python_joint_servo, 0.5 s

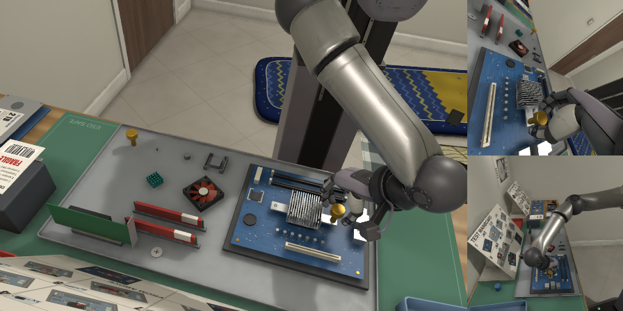R joints 86 21 67 61 106 103 11, 487 -140 870, 0 0 -100, -89 -46 0, 30, tips 12 17 105, 20 60 105, 5 61 105, -8 34 55. Torso joints 816. Base. Camera 832 -347 1361, -69 4 -73, 0 100 6
arm.servo_j([1.499, 0.358, 1.166, 1.066, 1.852, 1.799, 0.195])
arm.gripper.move(0.030)
arm.move_thumb(0.012, 0.017, 0.105)
arm.move_index(0.020, 0.060, 0.105)
arm.move_middle(0.005, 0.061, 0.105)
arm.move_ring(-0.008, 0.034, 0.055)
torso.move(0.816)
base.move(0.000, 0.000, 0.000)

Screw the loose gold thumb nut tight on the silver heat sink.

arm.servo_j([1.517, 0.354, 1.144, 1.119, 1.799, 1.794, 0.105])
arm.gripper.move(0.031)
arm.move_thumb(0.013, 0.017, 0.105)
